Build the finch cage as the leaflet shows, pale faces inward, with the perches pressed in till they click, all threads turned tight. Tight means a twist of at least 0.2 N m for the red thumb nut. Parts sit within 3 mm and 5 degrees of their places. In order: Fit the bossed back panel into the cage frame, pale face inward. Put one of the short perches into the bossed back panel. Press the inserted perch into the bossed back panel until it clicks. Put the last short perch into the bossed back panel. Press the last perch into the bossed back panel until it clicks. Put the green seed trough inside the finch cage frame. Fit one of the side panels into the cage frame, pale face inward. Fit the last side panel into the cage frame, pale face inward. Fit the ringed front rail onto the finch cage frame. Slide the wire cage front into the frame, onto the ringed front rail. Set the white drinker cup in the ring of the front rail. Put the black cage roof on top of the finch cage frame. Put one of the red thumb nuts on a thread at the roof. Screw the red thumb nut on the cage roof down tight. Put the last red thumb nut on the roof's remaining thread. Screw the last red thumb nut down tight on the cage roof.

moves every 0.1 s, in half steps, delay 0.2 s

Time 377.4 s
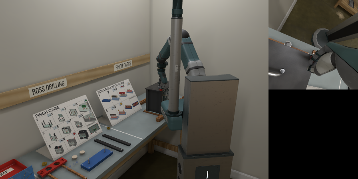C518 R549634684468580550543560432007t515536624i521557626m504560626e572529603

R494496492500386500500m500495498
R492500491500380500500m500494498
R495500488500378500500
R496500486502378501500
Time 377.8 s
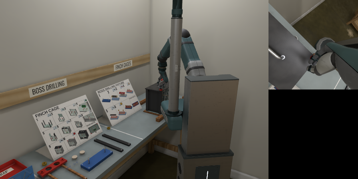C518 R547632683446580527571560464008t515536624i521557626m505562627e573528602

R501500486502378501500
R505500488500378500500
R507500488500378500500
R509500489500380500500
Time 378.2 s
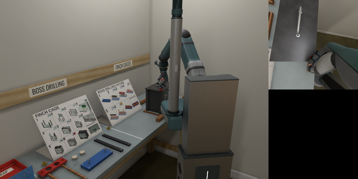C518 R546632678445580476573560533006t515536624i521557626m505558625e574529603

R512500492500380500500
R512500495500378500500
R513500497500378500500
R513500500500380500500
